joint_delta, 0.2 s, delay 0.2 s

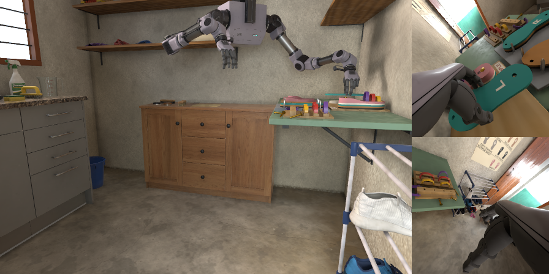R joints 0 59 127 -135 77 -148, 412 -310 1102, 0 0 -100, 100 0 0, 96, tips 15 -12 123, 26 105 124, 5 106 125, -16 106 122, -40 102 103. L joints 16 34 83 59 -72 -44, 529 433 952, 1 0 -100, -78 62 -1, 62, tips 15 -7 124, 24 -81 125, 5 -87 125, -12 -41 58, -27 -38 54. Torso joints 588. Base. Camera 1718 -998 1049, -90 38 -22, 39 92 0

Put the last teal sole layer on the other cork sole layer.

R499501500499499501500 L377450704419489616485t502483499i499509499m500508499r500499497l500498497 B500500500
